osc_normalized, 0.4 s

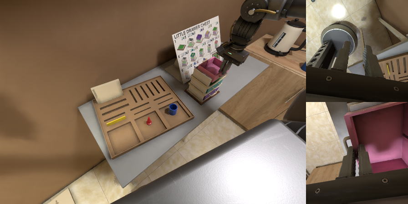R 451 -559 203, 2 1 -100, 98 21 2, 7. L 399 384 347, 0 0 -100, 87 -50 0, 26. Base. Camera 118 -32 641, 55 -26 -79, -42 -91 0

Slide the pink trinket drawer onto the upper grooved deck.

[0.006, 0.005, -0.060, -0.013, 0.011, -0.001, 1.00, 0.000, 0.000, 0.000, 0.000, 0.000, 0.000, 0.53, 0.000, 0.000, 0.000]
